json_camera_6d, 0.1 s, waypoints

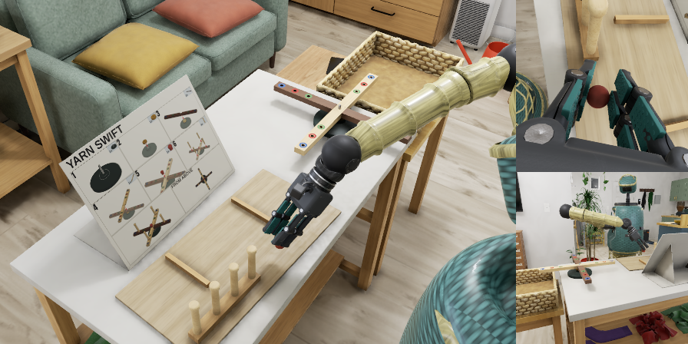R 48 140 1245, -57 77 28, -48 -60 64, 28. Base. Camera 1051, 1 -73 -68
{"arm": {"position": [0.048, 0.140, 1.245], "rotation": [-0.663, -0.231, -0.712, -0.482, -0.596, 0.643], "gripper": 0.028}, "base": [0.000, 0.000, 0.000]}

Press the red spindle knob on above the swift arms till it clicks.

{"arm": {"position": [0.097, 0.068, 1.303], "rotation": [-0.724, -0.321, -0.610, -0.303, -0.647, 0.700], "gripper": 0.018}, "base": [0.000, 0.000, 0.000]}
